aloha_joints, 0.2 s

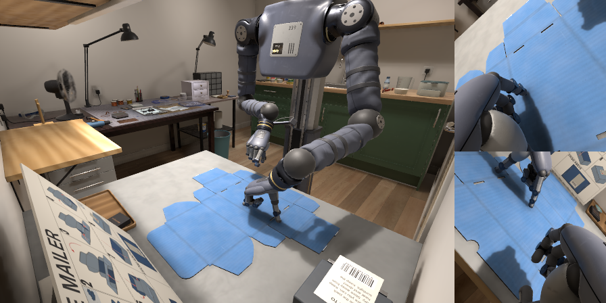R joints -10 11 -59 111 -32 -66 45, 293 50 51, 9 2 -100, 94 32 9, 19, tips 17 22 107, 17 70 108, 6 43 74, -10 40 66, -21 39 60. L joints 16 22 -17 75 62 -78 -81, 469 196 13, 0 0 -100, -9 100 0, 73, tips 15 13 123, 15 -106 123, 6 -43 74, -10 -40 66, -21 -39 60. Torso joints 843. Base. Camera 931 529 440, -64 -66 -39, -72 69 0
[0.273, 0.382, -0.294, 1.307, 1.076, -1.356, -1.416, 0.76, 0.015, 0.013, 0.123, 0.015, -0.106, 0.123, 0.006, -0.043, 0.074, -0.010, -0.040, 0.066, -0.021, -0.039, 0.060, -0.169, 0.185, -1.030, 1.935, -0.555, -1.144, 0.786, 0.20, 0.017, 0.022, 0.107, 0.017, 0.070, 0.108, 0.006, 0.043, 0.074, -0.010, 0.040, 0.066, -0.021, 0.039, 0.060, 0.843, 0.000, 0.000, 0.000]

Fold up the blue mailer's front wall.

[0.269, 0.380, -0.291, 1.299, 1.074, -1.346, -1.417, 0.75, 0.015, 0.012, 0.123, 0.015, -0.106, 0.124, 0.006, -0.043, 0.074, -0.009, -0.041, 0.066, -0.021, -0.039, 0.060, -0.190, 0.161, -1.049, 1.890, -0.603, -1.120, 0.819, 0.18, 0.017, 0.022, 0.107, 0.017, 0.067, 0.108, 0.006, 0.043, 0.075, -0.010, 0.040, 0.066, -0.021, 0.039, 0.060, 0.842, 0.000, 0.000, 0.000]
